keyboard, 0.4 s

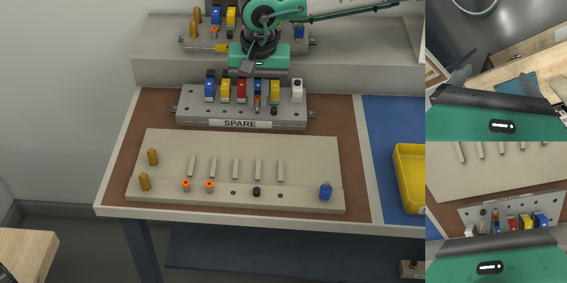R 61 584 680, 0 100 0, -99 0 12, 13. L -243 416 135, 0 100 0, -66 0 -75, 110. Base. Camera 636, -4 72 70, 100 5 0

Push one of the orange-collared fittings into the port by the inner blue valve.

R> f3 x13
